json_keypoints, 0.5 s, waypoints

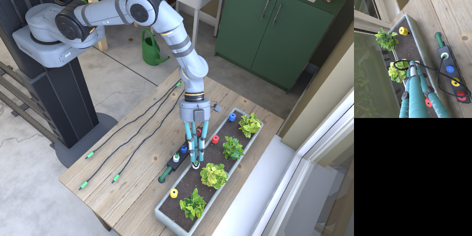R 746 -12 146, 45 -45 -77, -88 -34 -32, 17. Base. Camera 907 -414 973, -31 48 -82, 80 60 5
{"arm": {"points": [691.6, 41.8, 237.8, 762.4, -6.1, 151.6, 729.5, -18.6, 139.6]}, "base": [0.0, 0.0, 0.000]}

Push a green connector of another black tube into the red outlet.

{"arm": {"points": [685.3, 48.6, 250.0, 762.7, 3.0, 166.3, 716.8, -14.6, 149.5]}}
